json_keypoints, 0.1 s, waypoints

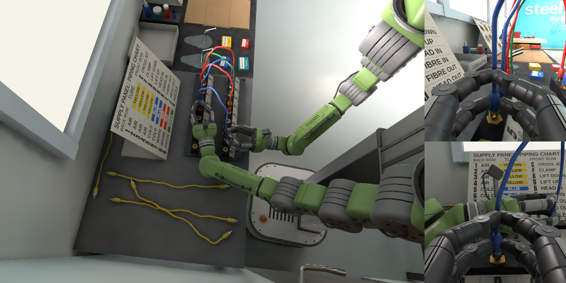R 430 -61 879, 99 8 8, 8 -100 1, 0, tips 19 1 144, 18 9 147, -18 12 145, -18 -9 144. L 565 -173 880, 34 -94 5, -94 -34 -2, 0, tips 19 2 145, 18 -7 147, -18 -12 145, -18 10 145. Base. Camera 445 347 1776, 5 -39 -92, -98 -19 3
{"right": {"points": [311.1, -71.5, 869.3, 429.4, -51.5, 878.8, 431.1, -71.4, 878.9], "thumb": [19.2, 0.5, 144.0], "index": [18.4, 8.9, 147.3], "middle": [-18.4, 12.2, 144.8], "ring": [-18.4, -9.4, 144.0]}, "left": {"points": [524.6, -60.5, 873.8, 555.9, -176.6, 880.2, 574.7, -169.8, 880.6], "thumb": [18.6, 1.6, 145.4], "index": [18.4, -7.0, 147.0], "middle": [-18.4, -11.8, 145.0], "ring": [-18.4, 10.0, 145.1]}, "base": [0.0, 0.0, 0.000]}

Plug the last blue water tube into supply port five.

{"right": {"points": [310.1, -72.4, 857.7, 428.6, -52.1, 865.8, 430.3, -72.0, 865.9], "thumb": [18.7, 29.7, 121.5], "index": [18.4, -38.6, 107.3], "middle": [-18.4, -30.3, 113.2], "ring": [-18.4, 31.2, 113.1]}, "left": {"points": [522.7, -59.2, 861.6, 554.1, -175.4, 866.9, 572.9, -168.6, 867.1], "thumb": [18.6, -30.5, 120.9], "index": [18.4, 40.1, 107.0], "middle": [-18.4, 32.2, 111.6], "ring": [-18.4, -33.5, 111.2]}, "base": [-0.1, 0.3, -0.001]}
